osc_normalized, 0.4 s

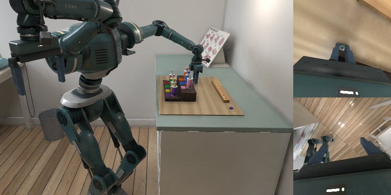R 340 -486 338, 0 0 -100, 0 -100 0, 110. L 306 589 22, 0 0 -100, 70 -72 0, 18. Base. Camera 934 -822 568, -54 74 -40, 81 59 0

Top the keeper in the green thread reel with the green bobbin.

[0.000, 0.000, 0.000, 0.000, 0.000, 0.000, -1.00, -0.028, -0.068, 0.483, 0.000, 0.000, 0.000, 0.75, 0.000, 0.000, 0.000]
